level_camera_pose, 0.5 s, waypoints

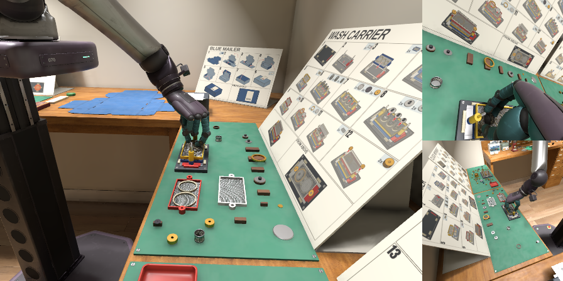R -38 258 605, 0 100 0, 88 1 -48, 19, tips 15 28 125, 25 61 126, 7 62 125, -10 42 57, -22 41 52. Base. Camera 1186, 1 39 92, 100 -3 0
R490565401500600500588501452019t500500500i500500500m500500500r500500500l500500500 B500500500

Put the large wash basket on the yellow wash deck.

R490565401500600500588501452031t500496500i499509499m500507500r500499504l500499503
